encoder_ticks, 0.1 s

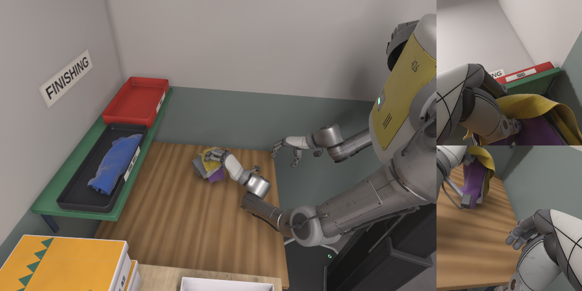R joints -24 29 -49 121 -41 -63 76, 319 -190 123, 14 4 -99, 96 -26 12, 69, tips 12 8 134, 25 94 135, 7 94 136, -11 94 132. L joints 19 2 -51 45 -121 -66 153, 611 -45 170, 94 -17 -28, -30 -8 -95, 7, tips 16 -37 135, 25 -60 136, 7 -59 135, -11 -55 132. Torso joints 939. Base. Camera 363 647 885, 22 -71 -66, -94 -33 4
1770,2374,1495,3424,1582,1330,2917,69,12,8,134,25,94,135,7,94,136,-11,94,132,2263,2071,1466,2557,673,1296,3793,7,16,-37,135,25,-60,136,7,-59,135,-11,-55,132,939,0,0,2048

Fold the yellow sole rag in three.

1770,2374,1495,3424,1582,1330,2917,70,11,8,133,25,94,135,7,94,136,-11,95,131,2254,2084,1464,2562,679,1303,3801,0,17,-47,132,24,-55,134,6,-58,135,-11,-54,131,939,0,0,2048
